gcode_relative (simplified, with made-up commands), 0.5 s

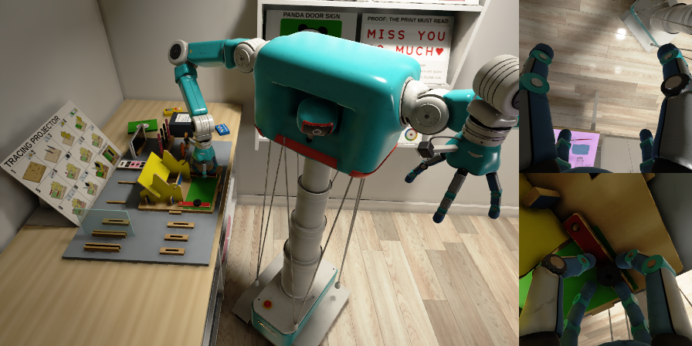R 183 -391 58, 3 -5 -100, -73 68 -6, 34, tips 0 -24 123, 24 0 123, 0 24 123, -24 0 123. L 265 390 464, 0 0 -100, 0 -100 0, 126, tips 0 73 123, 73 0 123, 0 -73 123, -73 0 123. Base. Camera 829 377 862, -61 -47 -63, -62 78 2

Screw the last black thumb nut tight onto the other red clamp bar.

T1 G91 G1 X0.5 Y-0.4 Z0.3 A1.7 B1.9 C24.0 S35.1
T2 G91 G1 X0.3 Y0.0 Z-0.1
